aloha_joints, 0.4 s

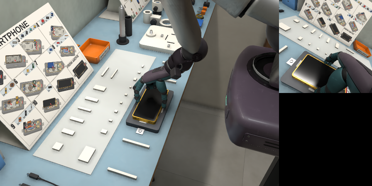R joints 8 68 -25 127 -42 -62 30, 382 -99 33, 0 16 -99, 100 0 0, 74, tips 16 -1 125, 23 88 125, 6 88 125, -10 43 56, -22 42 51. Torso joints 854. Camera 189 556 674, 25 -71 -66, -94 -34 1
[0.133, 1.184, -0.441, 2.215, -0.740, -1.082, 0.525, 0.77, 0.016, -0.001, 0.125, 0.023, 0.088, 0.125, 0.006, 0.088, 0.125, -0.010, 0.043, 0.056, -0.022, 0.042, 0.051, 0.854]

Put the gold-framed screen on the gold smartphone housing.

[0.137, 1.170, -0.445, 2.219, -0.759, -1.078, 0.536, 0.62, 0.016, 0.017, 0.126, 0.023, 0.079, 0.125, 0.006, 0.081, 0.125, -0.010, 0.043, 0.055, -0.021, 0.041, 0.052, 0.854]
